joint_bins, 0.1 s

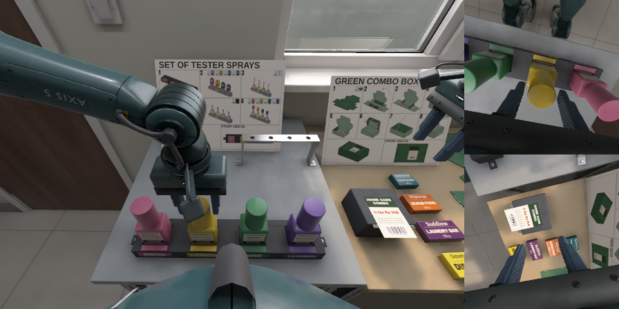R joints 94 74 -80 99 -86 104 -64, 423 -412 224, -1 0 -100, 100 -1 -1, 54. L joints 113 27 -109 126 -77 72 -87, 319 64 157, 0 -1 -100, 1 100 -1, 54. Torso joints 372. Base. Head 0 45. Camera 111 0 503, 71 0 -70, 0 -100 0

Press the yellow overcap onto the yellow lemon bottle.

128 128 128 128 128 128 128 125 132 131 133 127 135 133 124 124 128 128 128 128 128 128
